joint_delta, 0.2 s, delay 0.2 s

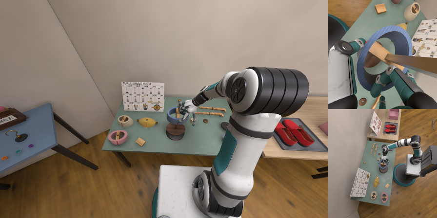R joints 5 19 117 40 52 -17, 528 85 260, 4 50 -86, 96 -25 -10, 155, tips 0 -72 147, -20 7 93, 37 57 153, -69 95 129, -112 -36 129. Torso joints 674. Base. Camera 20 191 897, 65 3 -76, 5 -100 0

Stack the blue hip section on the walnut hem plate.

R500606507574415393485t500510500i500500500m497490501r500500500l500500501 B500500500
